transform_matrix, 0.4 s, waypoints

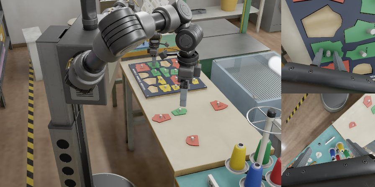R 439 -295 434, 0 0 -100, 13 99 0, 110. L 274 719 30, 0 0 -100, -8 -100 0, 32. Base. Camera 384 -1244 1033, -9 84 -54, 100 10 -1
right matrix: -0.991 0.132 -0.004 0.439 0.132 0.991 0.001 -0.295 0.004 0.000 -1.000 0.434; gripper: 0.110
left matrix: 0.997 -0.078 -0.002 0.274 -0.078 -0.997 0.000 0.719 -0.002 0.000 -1.000 0.030; gripper: 0.032
base: 0.000 0.000 0.000

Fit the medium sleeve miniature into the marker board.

right matrix: -0.991 0.132 -0.004 0.439 0.132 0.991 0.001 -0.295 0.004 0.001 -1.000 0.434
left matrix: 0.997 -0.078 -0.002 0.287 -0.078 -0.997 0.002 0.678 -0.002 -0.002 -1.000 0.057
